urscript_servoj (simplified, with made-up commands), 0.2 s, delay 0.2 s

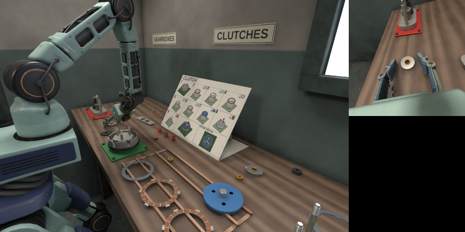R joints -15 49 6 126 90 48 7, 314 343 25, -19 77 -61, 97 24 0, 69. Torso joints 353. Base. Camera 64 -641 417, 52 78 -35, 83 -56 0
servoj([-0.2650, 0.8512, 0.1049, 2.1958, 1.5789, 0.8309, 0.1268])
rq_move(128)
set_torso([0.353])
set_base([0.000, 0.000, 0.0000])

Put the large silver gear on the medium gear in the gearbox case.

servoj([-0.2633, 0.8545, 0.1046, 2.1938, 1.5800, 0.8309, 0.1235])
rq_move(178)
set_base([0.000, 0.000, -0.0001])
